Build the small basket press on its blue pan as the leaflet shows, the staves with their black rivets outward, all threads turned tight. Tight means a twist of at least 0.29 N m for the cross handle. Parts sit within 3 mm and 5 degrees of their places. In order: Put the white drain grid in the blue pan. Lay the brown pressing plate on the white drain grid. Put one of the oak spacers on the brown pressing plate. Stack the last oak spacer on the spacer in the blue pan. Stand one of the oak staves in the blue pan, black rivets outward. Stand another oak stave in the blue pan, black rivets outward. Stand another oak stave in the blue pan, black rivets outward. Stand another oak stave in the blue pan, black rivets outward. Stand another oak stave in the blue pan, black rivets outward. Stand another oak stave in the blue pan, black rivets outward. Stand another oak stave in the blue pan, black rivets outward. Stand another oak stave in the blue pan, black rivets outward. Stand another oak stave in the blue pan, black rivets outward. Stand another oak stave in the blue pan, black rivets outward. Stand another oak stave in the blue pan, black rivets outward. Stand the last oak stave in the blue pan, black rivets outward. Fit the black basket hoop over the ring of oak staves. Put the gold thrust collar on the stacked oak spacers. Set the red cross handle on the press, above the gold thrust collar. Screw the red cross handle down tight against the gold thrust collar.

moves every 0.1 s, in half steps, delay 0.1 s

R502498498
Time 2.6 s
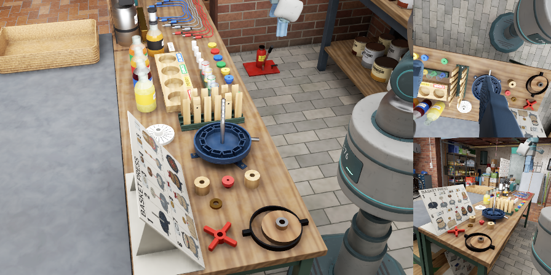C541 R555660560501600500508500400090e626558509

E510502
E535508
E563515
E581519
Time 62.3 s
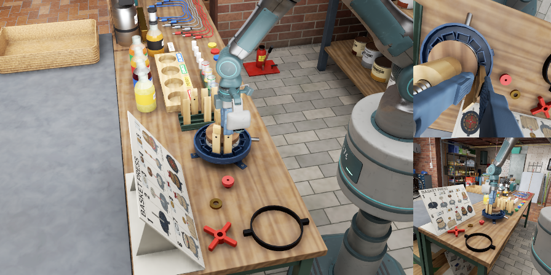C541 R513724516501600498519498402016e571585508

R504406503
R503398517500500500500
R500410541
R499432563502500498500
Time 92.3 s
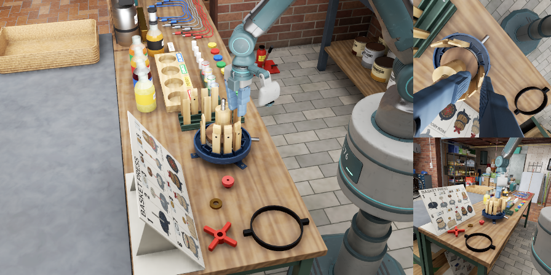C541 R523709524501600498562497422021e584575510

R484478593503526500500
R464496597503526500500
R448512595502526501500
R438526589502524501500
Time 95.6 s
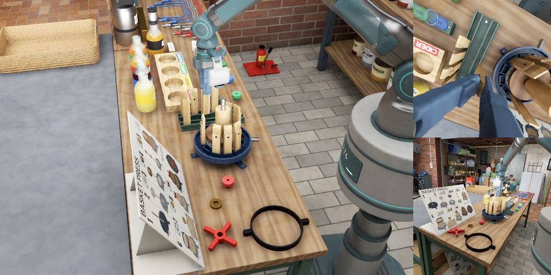C541 R496717564500600499539499408006e567598531

R496486407499434497500
R499510409500434497500
R501522417499434499500
R501526440497442500500
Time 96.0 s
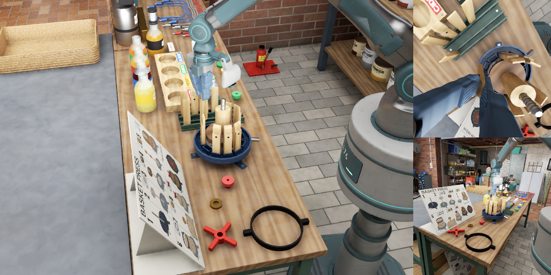C541 R494713546502600500578498437006e567593522

R503524467497454499500
R503514488499470498500
hold
hold
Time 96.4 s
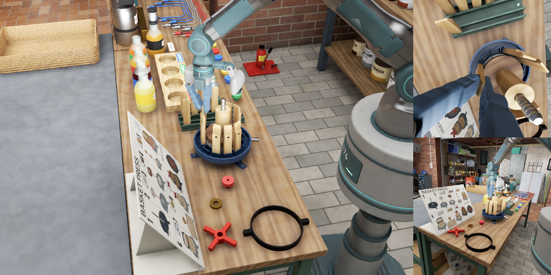C541 R494718538503600499594497467006e565595518

hold
hold
R501500497
R501502497
R501506497
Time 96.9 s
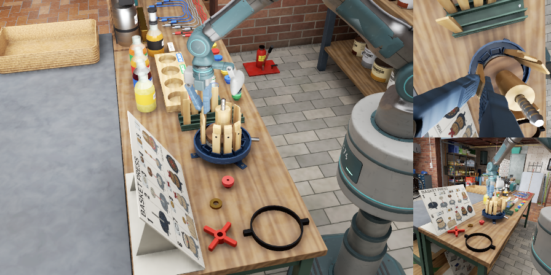C541 R494719538503600499595497468006e564595518

R501506497500500500500
R503508497
R504506499
R504506499
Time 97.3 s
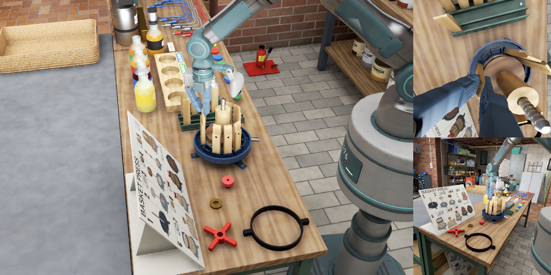C541 R494721538504600499595496468006e563596519

R502506499
R501508497
R501508497
R503508497
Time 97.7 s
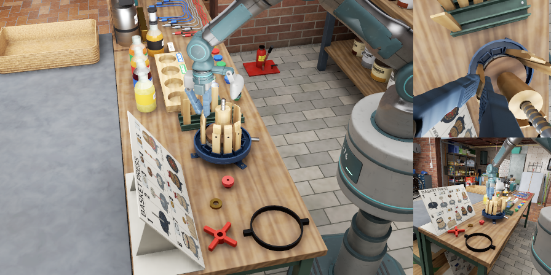C541 R494723538504600499595496468006e563597519

R504508499
R502506499
R502502499
R502498499
hold
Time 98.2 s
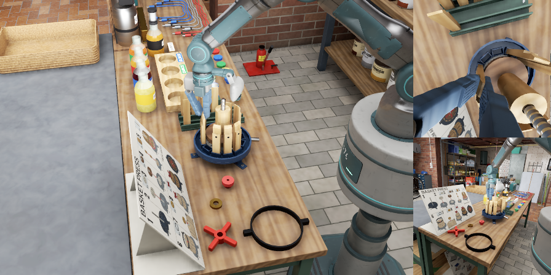C541 R494724538503600499595496468006e562598519

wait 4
R503498497500500500510
hold
hold
R502496499
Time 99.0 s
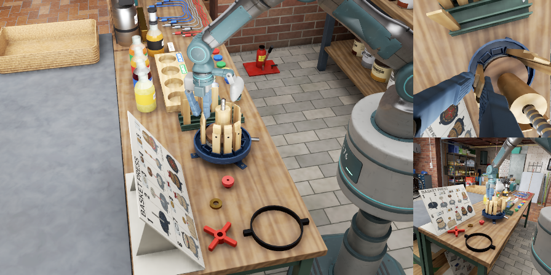C541 R494725538504600498595496468017e562598519

R504484499
R506460498
R507444502500502500505
R509444510500508500500
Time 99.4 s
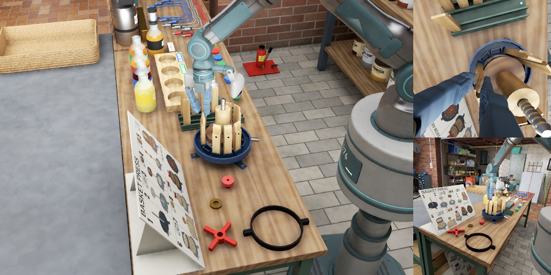C541 R494720538503600499595496468017e563596519

R511452532500520500500
R513460566500536500500
R517470595501550502500
R521482610501558502500
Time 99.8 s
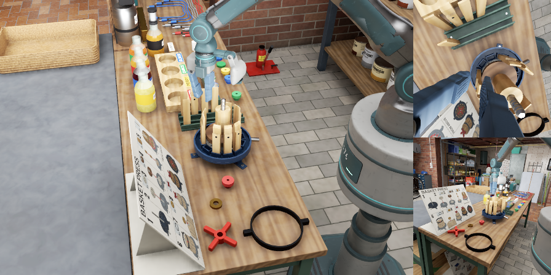C541 R497711548503600498587497451022e568592521

R524496610501562502500
R525514608503562500500
R524534600504562501500
R521548593504560501500
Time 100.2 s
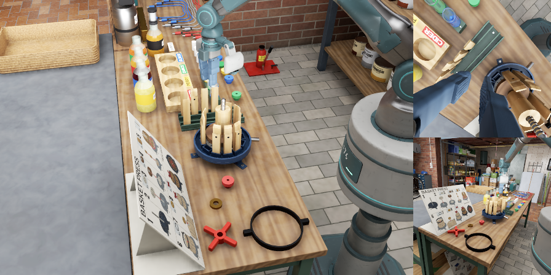C541 R501712571501600498557498418022e571594533

R517550574503556502500
R509544546504544502500
R506528519504530501500
R503512505502514501500
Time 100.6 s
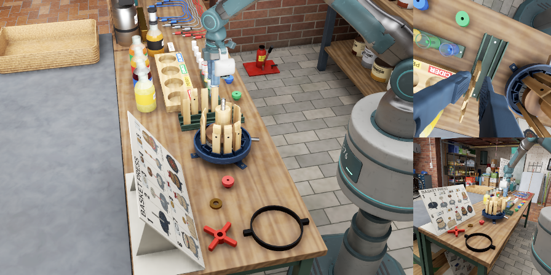C541 R504722584500600499523499403022e570602542

hold
hold
hold
R503512496
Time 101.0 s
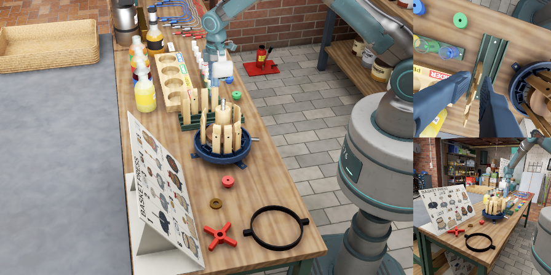C541 R504723585500600500520500402022e569603543

R503528496
R502538498
R502534500
R502528500
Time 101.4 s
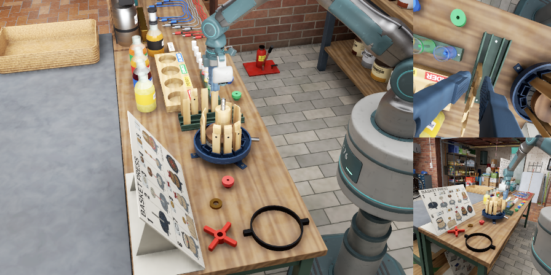C541 R504729585500600500520500402022e568606544

R502520502500500500478
R502510500
hold
R502496498502500502500
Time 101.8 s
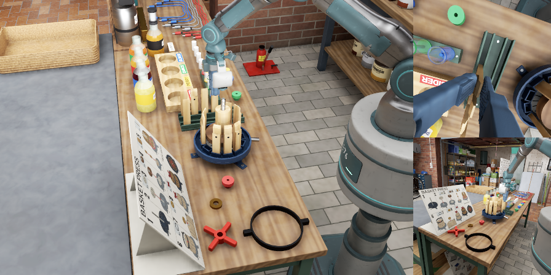C541 R504734585501600500520499402007e566609545

R500492498
R502472498
R505450497500502500500
R518442492500508500500
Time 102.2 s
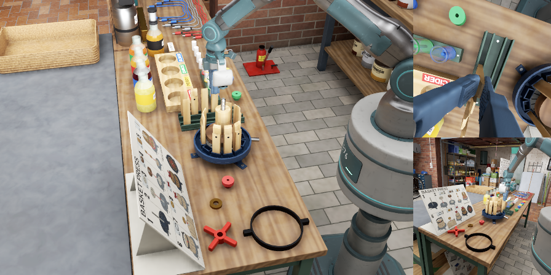C541 R504730585500600500520500402006e567608545

R535446481500520500500
R560456462500538500500
R580462446498552500500
R588472431498560500500
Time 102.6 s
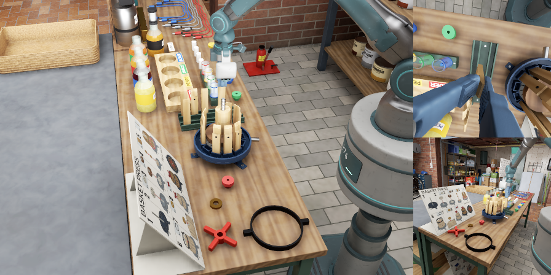C541 R512721580499600500500500400006e573597541

R582478424496562498500
R571482413496562499500
R559484408498562499500
R544486402498562501500
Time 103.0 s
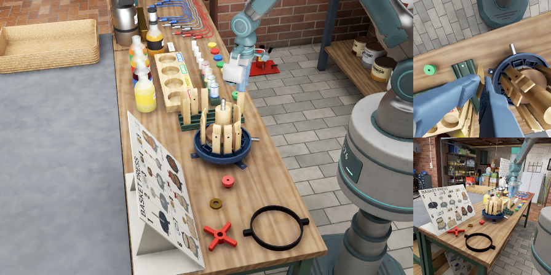C541 R528717564499600499456499410006e583583533

R530490401498562501500
R506492408497562500500
R485496417497562500500
R469504435497562503500
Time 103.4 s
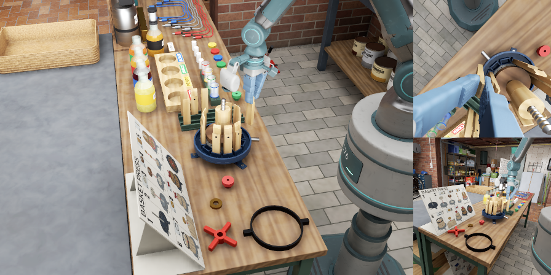C541 R532715544499600500421499439006e587576522

R464512453498560503500
R473514474499552502500
R487512488499538502500
R497506497499520502500
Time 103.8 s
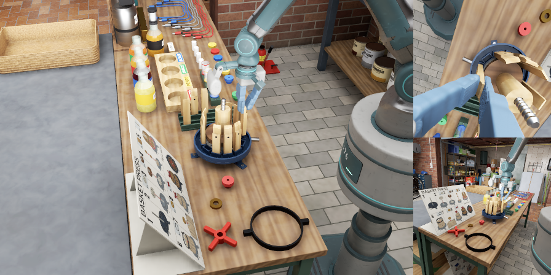C541 R526718536498600500403498475006e583578517

hold
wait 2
R502498498500500500500
R500502498
R500506498
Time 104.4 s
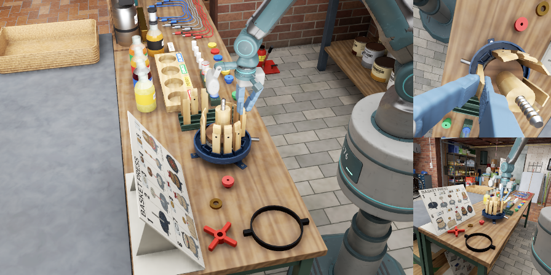C541 R525719536497600500402497480006e582578517

R500508498
R502508498
R502508498
R504508499
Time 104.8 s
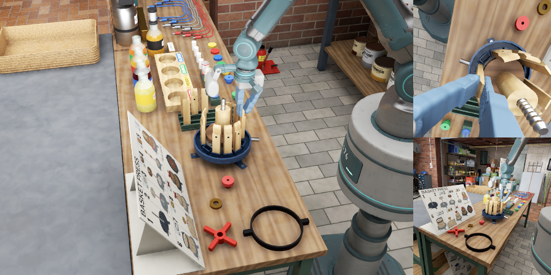C541 R525721536497600500402497480006e580579518

R502508498
R502508498
R502508498
R502508498
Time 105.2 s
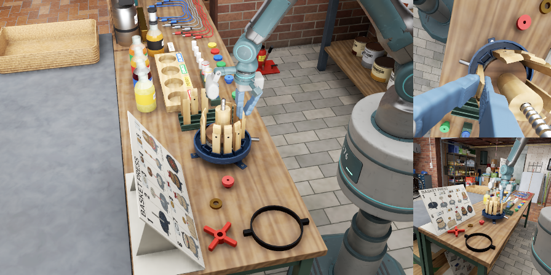C541 R525723536497600500402497480006e579581518

R502508498
R503506497
R502498498
hold
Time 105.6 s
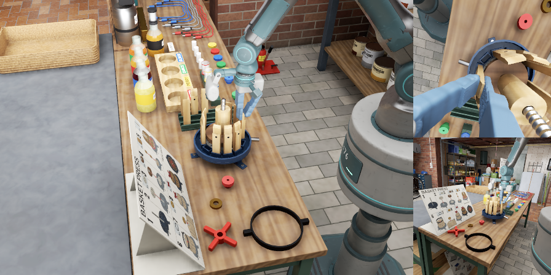C541 R525724536497600500402497480006e578582519

R502498498
hold
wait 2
R502498498500500500510
hold
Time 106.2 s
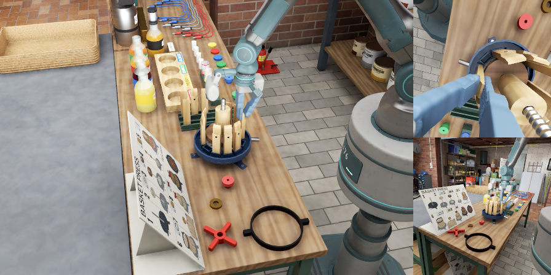C541 R525724536497600500402497480006e578582519

hold
hold
R503496497
R501478496
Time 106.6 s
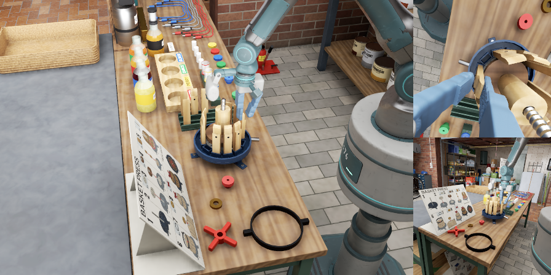C541 R525725536497600500402497480017e578582519

R497452497500502500505
R493438505500506500500
R489442514500514500500
R477450534500530500500
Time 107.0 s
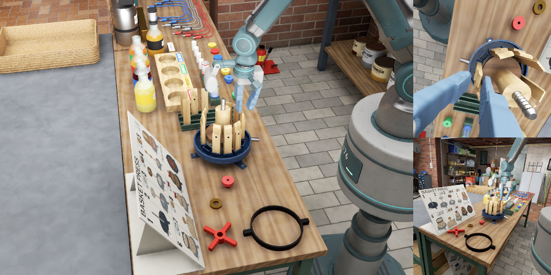C541 R524716537497600500401497483022e582578517

R462456557500548498500
R455464570500558498500
R452474574500562500500
R452486576500562500500
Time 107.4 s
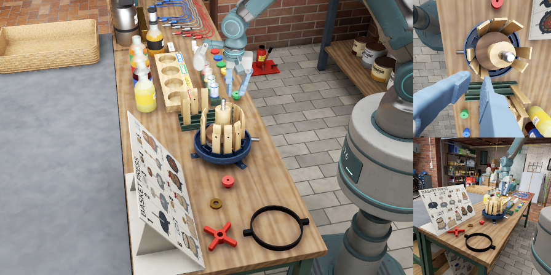C541 R516708549498600500402498518022e583579521

R452498577500562500500
R448518580500562500500
R449536586500564500500
R452544584500564500500
